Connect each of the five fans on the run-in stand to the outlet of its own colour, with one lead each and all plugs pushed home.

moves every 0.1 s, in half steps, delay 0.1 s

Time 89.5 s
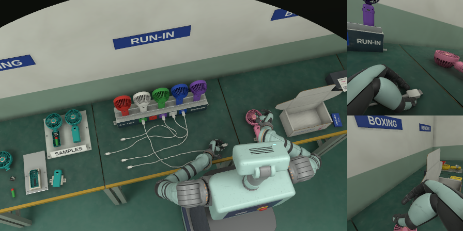C566 R625908436460562567586501551014t513521605i513558605m506537562e684912369 L584969412580558518523499403010t513476604i513444606m505463562e499921338

Lt500497500i500506499
Lt500497500
Lt500499500i500506499
Lt500494498i501511497m500500499
Lt501490497i502516495m500500497
Lt501488496i502516494
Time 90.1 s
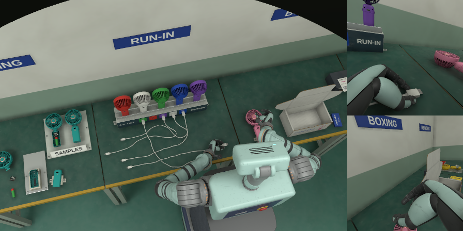C566 R625908436460562567586501551014t513521605i513558605m506537562e684912369 L584969412580558518523499403006t513473604i513447606m505463562e499921338

Lt501487496i502516494m500500497
Lm500500497
Li502515495
Lm500500497
L500496496
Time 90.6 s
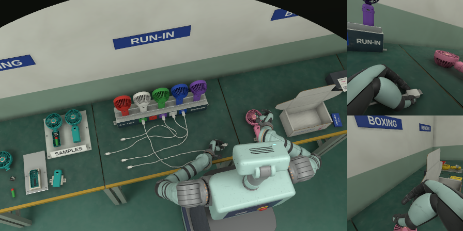C566 R625909436460562567586501551014t513521605i513558605m506537562e684912369 L584969412580558518523499403005t513473604i513449606m505463557e499921338

L496482496e492496498
L486466499500496500500t501489497i502513496m500500498e480492497
L466462501500484500500t500493498i501508497m500500498
L446464502500474500500t500494498i501507498
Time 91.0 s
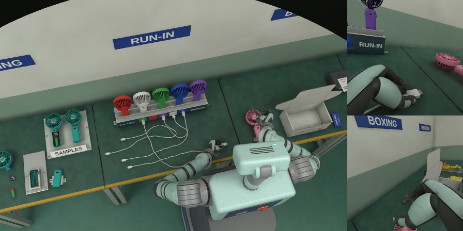C566 R625908436459562567586501551014t513521605i513558605m506537562e684912369 L582966412579558519524499403005t513473604i513449606m505463555e497920338

L432466505500468500500t500493498
L426470505500466498500t500491497i501509497
L424474505502464498500t501490497i502511497
L424480507502464500500t501489497i502512496e500506450
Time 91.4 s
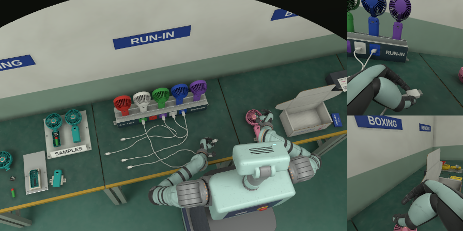C566 R625908436459562567586501551014t513521605i513558605m506537562e684912369 L566958414572558538548498412005t513474604i513449606m505463554e492920330

L424486509500464500500t501488496i502513495m500499499e504506456
L422490509500464500500t501486496i502514495
L422492509500464500500
L422496511500464502500
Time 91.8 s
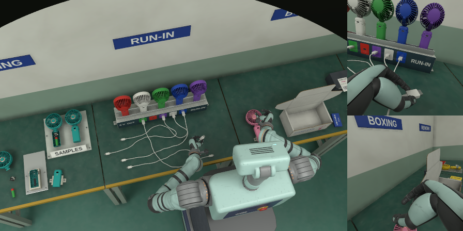C566 R625908436459562567586501551014t513521605i513558605m506537562e684912369 L548956417560558556570498428006t513474604i513449605m505462553e491920321

L421498513500464502500
L422498511500462500500
L422498511500462500500
L421498513500464500500
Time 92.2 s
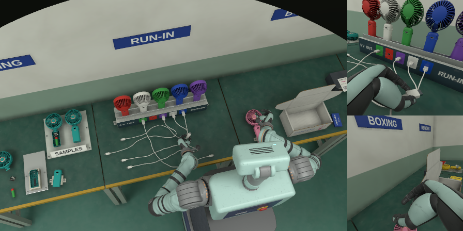C566 R625908436460562567586501551014t513521605i513558605m506537562e684912369 L530955420542558570587498450005t513473604i513449606m506462553e492921317

L423498513500464500500e518508499
L423498513500464502500
L421498513500464502500
L421496513500464502500
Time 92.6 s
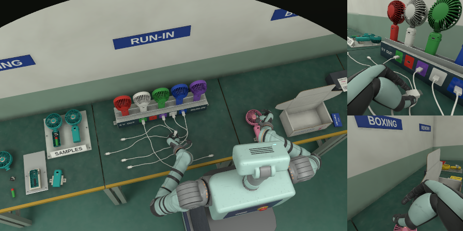C566 R625908436460562567586501551014t513521605i513558605m506537562e684912369 L512955423522558578597498475005t513473604i513449606m506462553e494922317

L423496513500464500500
L423498515500464500500
L429500523500464500500
L439504530500464502500
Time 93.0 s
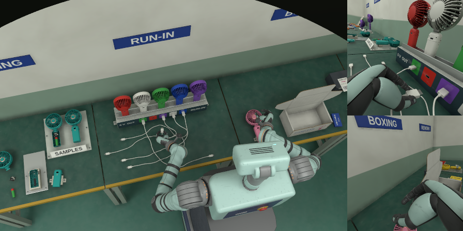C566 R625908436460562567586501551014t513521605i513558605m506537562e684912369 L494955427500558581600498502005t513473604i513449606m506462553e496923321

L460508539500468502500
L480510545500474500500
L490506540500484500500
L495502530
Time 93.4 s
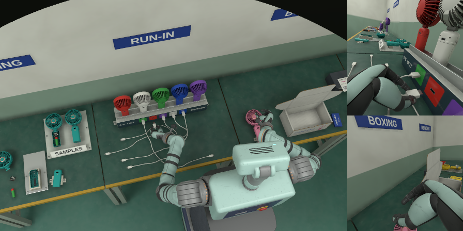C566 R625909436460562567586501551014t513521605i513558605m506537562e684912369 L486958436482558579597498523005t513473604i513449606m506462553e501923334

L497498514t501488496i502512496
Lt500492498i501508498
L500496498t500494498i501506498m500501501
hold
